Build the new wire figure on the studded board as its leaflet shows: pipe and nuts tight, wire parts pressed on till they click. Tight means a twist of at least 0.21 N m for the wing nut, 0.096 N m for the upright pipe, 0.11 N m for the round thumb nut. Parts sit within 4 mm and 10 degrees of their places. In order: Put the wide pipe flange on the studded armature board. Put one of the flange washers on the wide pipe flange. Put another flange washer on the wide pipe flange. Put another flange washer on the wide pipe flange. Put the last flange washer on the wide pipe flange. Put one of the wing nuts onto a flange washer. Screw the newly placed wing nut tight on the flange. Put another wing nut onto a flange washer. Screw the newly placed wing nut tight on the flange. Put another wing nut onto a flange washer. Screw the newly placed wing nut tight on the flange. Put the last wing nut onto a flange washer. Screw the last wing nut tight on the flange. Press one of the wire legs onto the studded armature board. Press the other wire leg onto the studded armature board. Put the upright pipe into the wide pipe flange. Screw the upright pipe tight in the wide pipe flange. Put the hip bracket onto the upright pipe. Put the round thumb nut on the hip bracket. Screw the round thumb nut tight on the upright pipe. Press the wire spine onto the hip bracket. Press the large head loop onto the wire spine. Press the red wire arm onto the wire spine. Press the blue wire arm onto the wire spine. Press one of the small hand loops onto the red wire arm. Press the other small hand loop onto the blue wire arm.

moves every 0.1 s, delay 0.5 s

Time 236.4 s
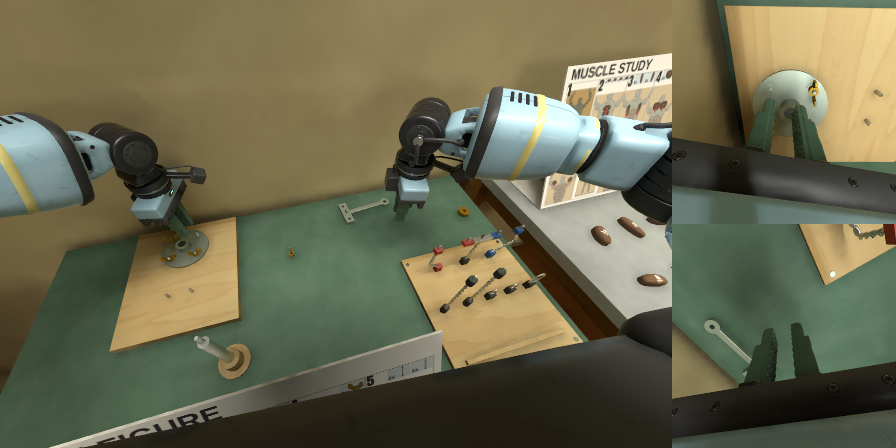C552 R535614343500600500495500400017e600549303 L415618339500600500498500400020e385539271 E490552

L552510496499533499500
L551512497500532499503e533508516
L546517497500530499500
L539519497500526499500
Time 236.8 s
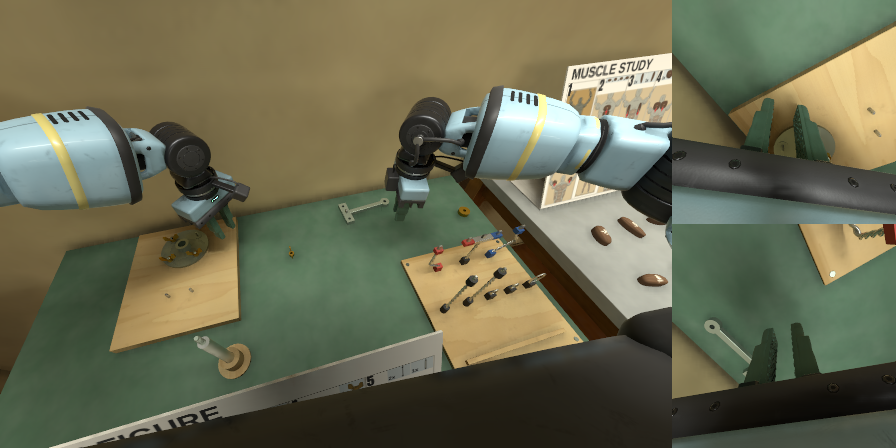C552 R535613343500600500495500400017e600549303 L439618337500600500449500414023e394538278 E490552

L524519498500517500500
L511515500501508500500
L503508500
hold
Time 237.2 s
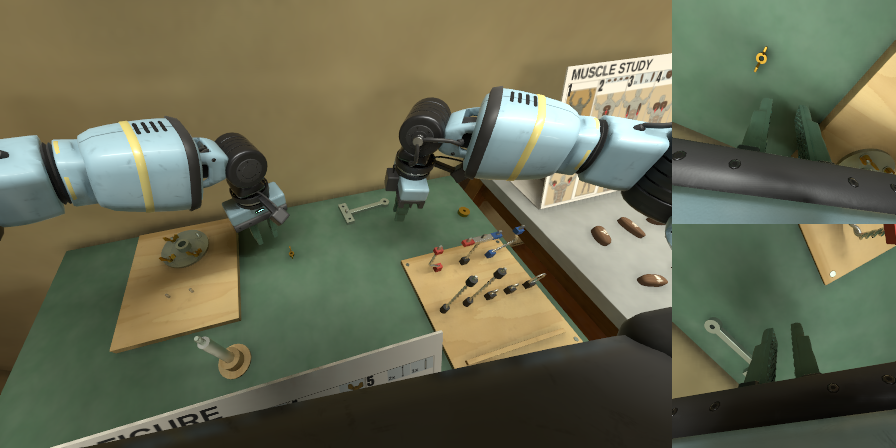C552 R535614343500600500495500400017e600549303 L462623335500600500414500449026e407541285 E490552

L500500500500500500500
hold
hold
L501502498
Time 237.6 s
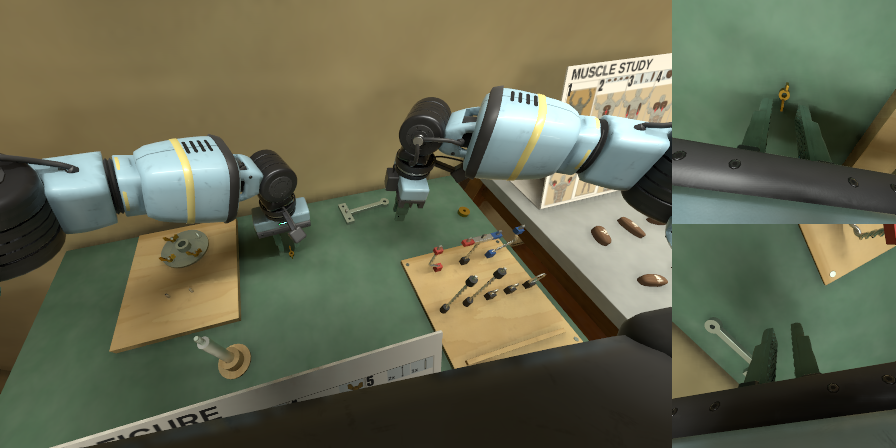C552 R535613343500600500495500400017e600549303 L471631334500600500405500470026e416547288 E490552

L501503496
L501503496
L501504498
L500506499
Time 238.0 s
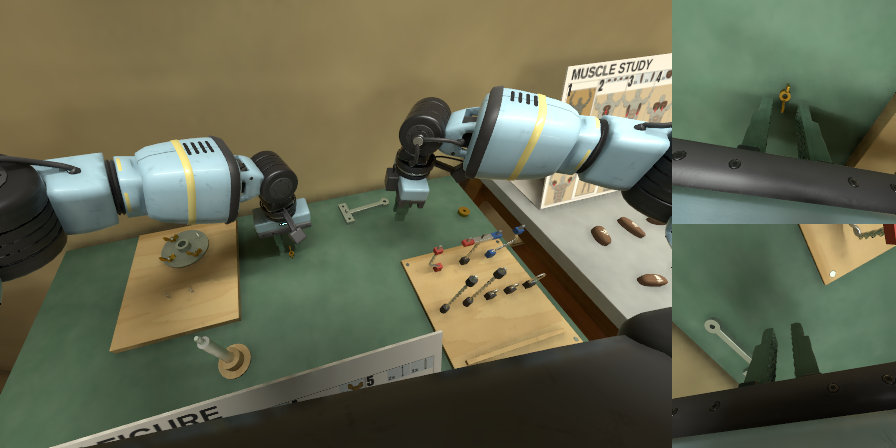C552 R535613343500600500496500400017e600549303 L471631335500600500405500470026e416548288 E490552

L500506500
L500505500
L500505500
L500506500
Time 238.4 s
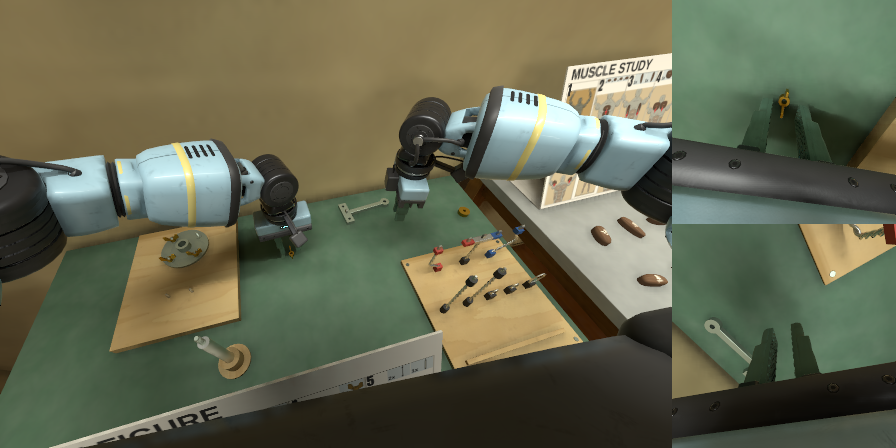C552 R535613343500600500495500400017e600549303 L471632333500600500405500470026e416548288 E490552

L500506500
L500506500
L500505500e503499501
L500504500
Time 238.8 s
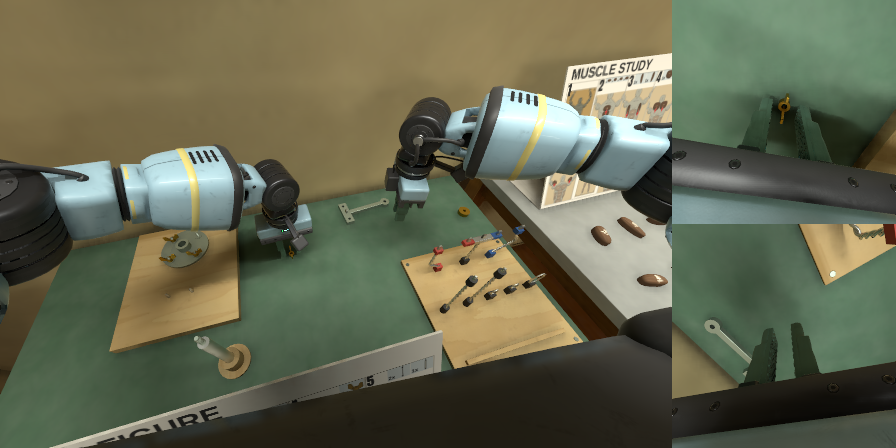C552 R535613343500600500495500400017e600549303 L471634333500600500405500470026e416550288 E490552

L500503500
L500504500
L500500500
hold
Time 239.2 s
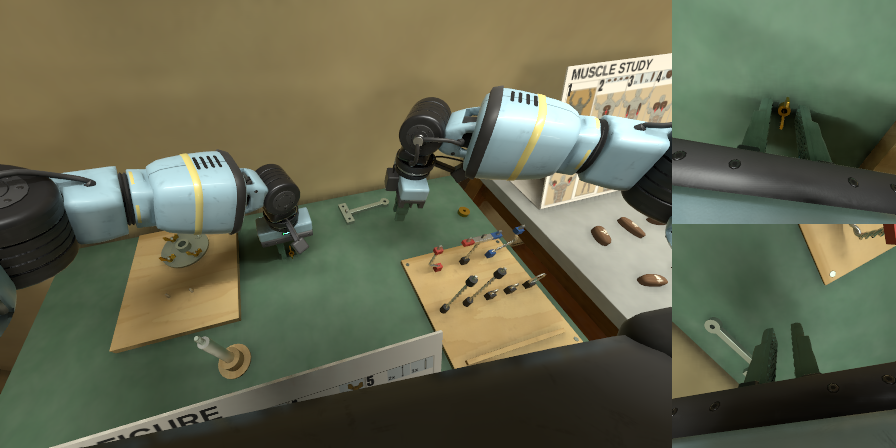C552 R535613343500600500495500400017e600549303 L471637333500600500405500470026e417551288 E490552

hold
hold
hold
hold
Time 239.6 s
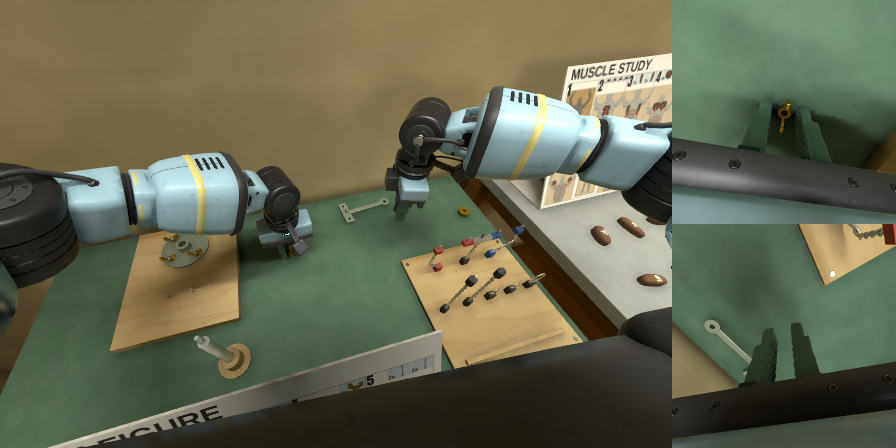C552 R535613343500600500495500400017e600549303 L471638333500600500405500470026e418551288 E490552

hold
L500499500500500500474
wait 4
L500497500
L499493500500499500500
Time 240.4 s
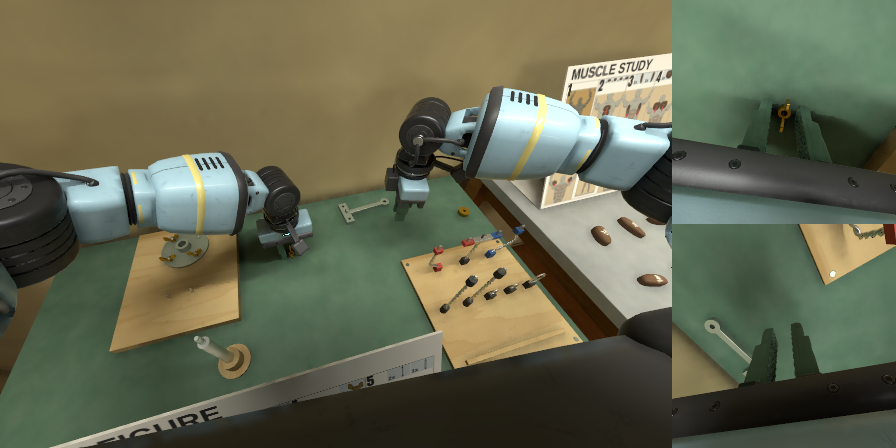C552 R535613343500600500495500400017e600549303 L471638333500600500405500470025e418551288 E490552

L496483501500492500500
L491473502500483500500
L479468504500472500500
L468469505500462500500e475477491
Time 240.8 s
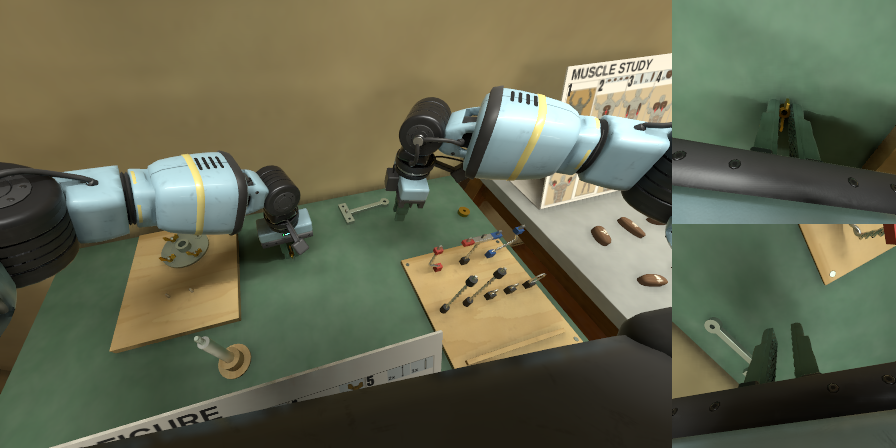C552 R535613343500600500495500400017e600549303 L471638333500600500405500470012e417551288 E490552

L461473507500458500500e475479490
L456479509499457500500e475484488
L453486509499457500500
L452490509500458501500
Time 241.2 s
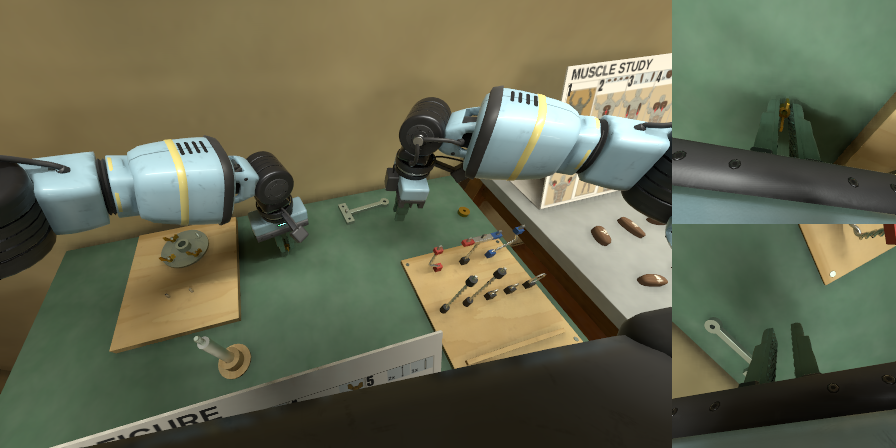C552 R535613343500600500495500400017e600549303 L468628334500600500412500452012e414547287 E490552

L451495509500458501500
L451499510500457501500e483498489
L452506509500457501500e487501492
L454511509500458501500e489507493
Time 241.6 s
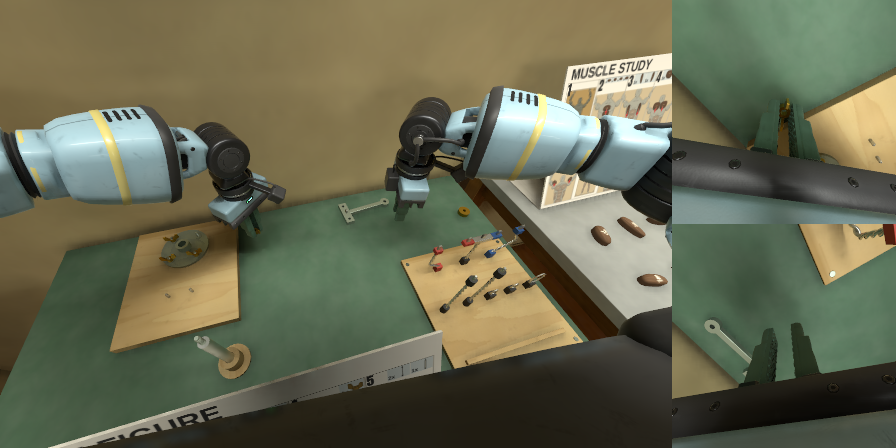C552 R535613343500600500495500400017e600549303 L450618337501600500458500409012e403538283 E490552

L461518507500463500500e492511495
L472522506500471500500e498512499
L484521502500481501500
L495513501501491501500
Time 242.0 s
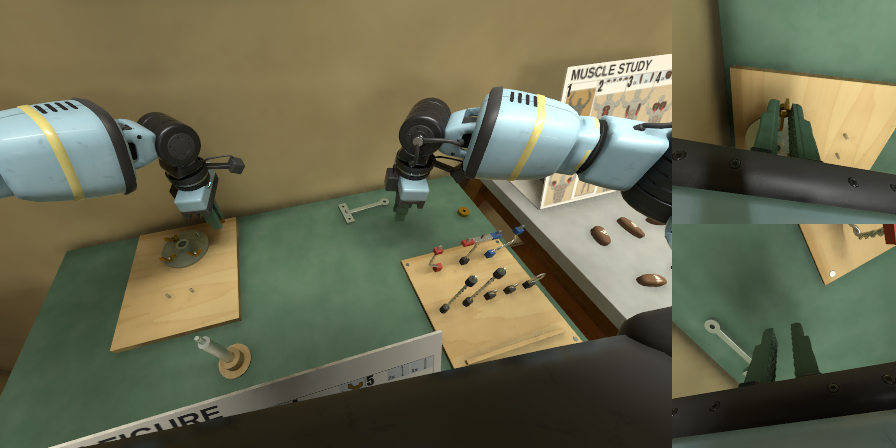C552 R535614343500600500495500400017e600549303 L428616342500600500523500403012e394537278 E490552

L499507500
hold
hold
hold
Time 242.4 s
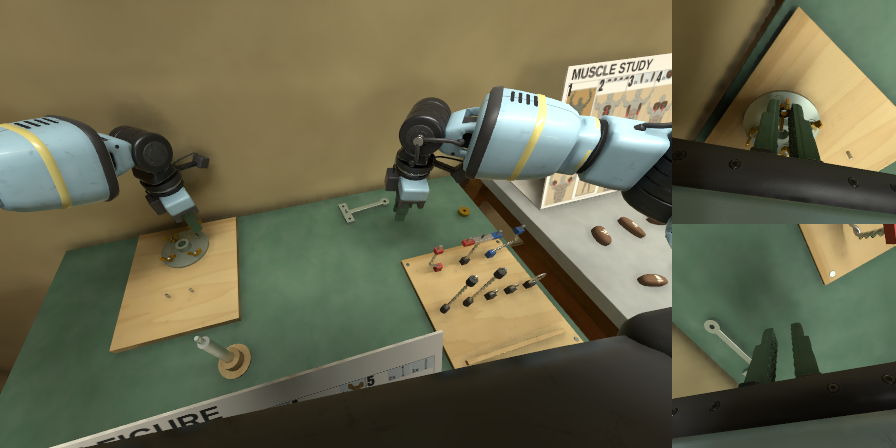C552 R535613343500600500496500400017e600549303 L413624344500600499568499426012e391541276 E490552

hold
Le497509498
Le495515496
Le495516496
Le497514498
Le497515497
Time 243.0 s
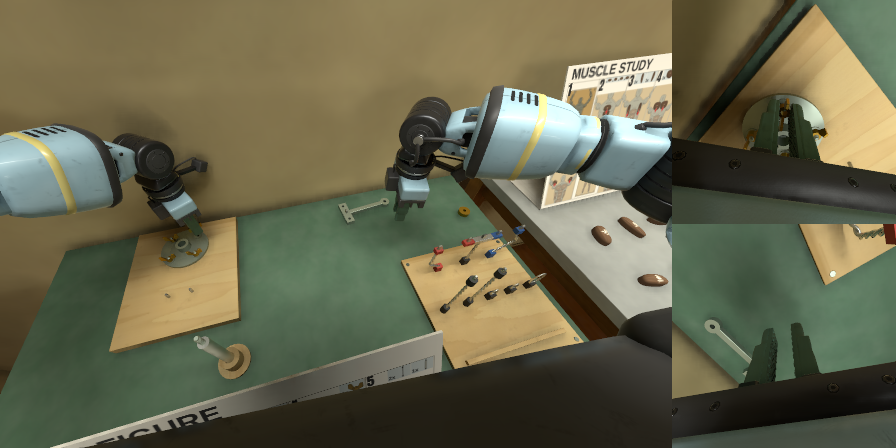C552 R535613343500600500495500400017e600549303 L413627344500600500571500429012e391543276 E490552

hold
L500500500
hold
hold
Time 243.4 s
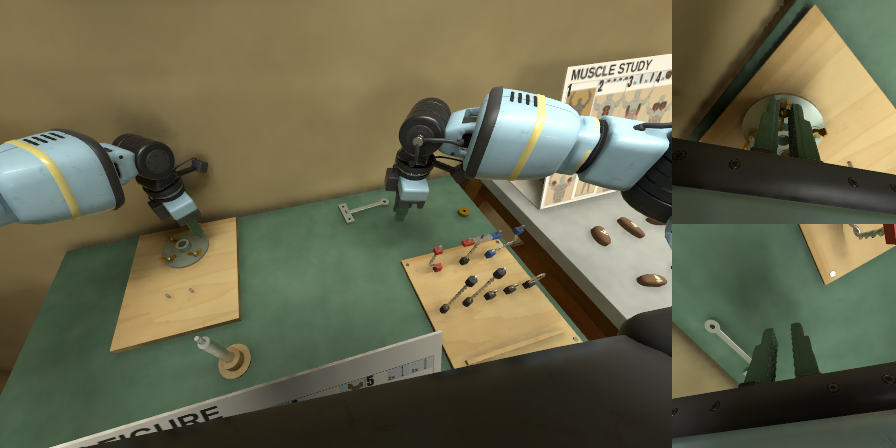C552 R535614343500600500495500400017e600549303 L413627344500600500571500429012e389548275 E490552

hold
L499501499
L497501497
L497502497
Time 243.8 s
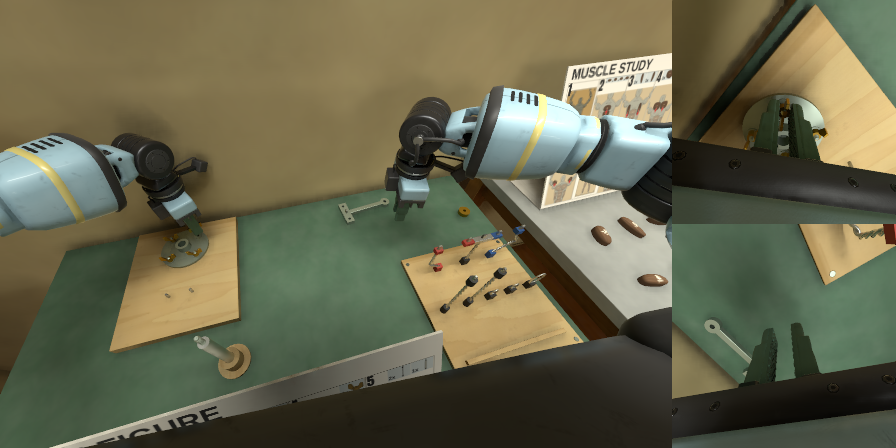C552 R535613343500600500495500400017e600549303 L412627344500600500571500429012e388552274 E490552

L499503499
L500503500
L500503501
L500504500
L500505500
L500505500
